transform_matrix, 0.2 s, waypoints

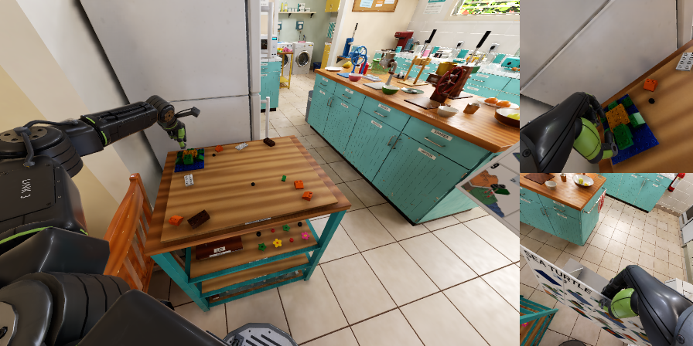R 477 -502 1289, 7 41 -91, 54 -78 -31, 0, tips 14 40 124, 20 53 126, 3 53 126, -13 51 122, -27 51 109. L 559 587 957, 0 0 -100, -78 -62 0, 16, tips 17 -25 106, 17 -69 108, 6 -43 74, -10 -40 66, -21 -39 60. Base. Head 24 41. Camera 99 33 1361, 69 30 -66, 40 -92 0
right matrix: 0.842 0.536 0.066 0.477 0.467 -0.783 0.411 -0.502 0.272 -0.315 -0.909 1.289; gripper: 0.000; thumb: 0.014 0.040 0.124; index: 0.020 0.053 0.126; middle: 0.003 0.053 0.126; ring: -0.013 0.051 0.122; little: -0.027 0.051 0.109
left matrix: 0.624 -0.781 -0.001 0.559 -0.781 -0.624 -0.004 0.587 0.003 0.003 -1.000 0.957; gripper: 0.016; thumb: 0.017 -0.025 0.106; index: 0.017 -0.069 0.108; middle: 0.006 -0.043 0.074; ring: -0.010 -0.040 0.066; little: -0.021 -0.039 0.060
base: 0.000 0.000 0.000
head: 0.410 0.721

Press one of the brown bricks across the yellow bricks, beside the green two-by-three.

right matrix: 0.842 0.535 0.066 0.477 0.466 -0.783 0.412 -0.502 0.272 -0.317 -0.909 1.290; thumb: 0.017 0.058 0.117; index: 0.020 0.038 0.120; middle: 0.004 0.052 0.125; ring: -0.013 0.049 0.120
left matrix: 0.623 -0.782 -0.002 0.559 -0.782 -0.623 -0.001 0.587 0.000 0.002 -1.000 0.956; index: 0.017 -0.069 0.107; middle: 0.006 -0.044 0.074; little: -0.021 -0.038 0.059
base: 0.021 0.009 -0.126
head: 0.402 0.720
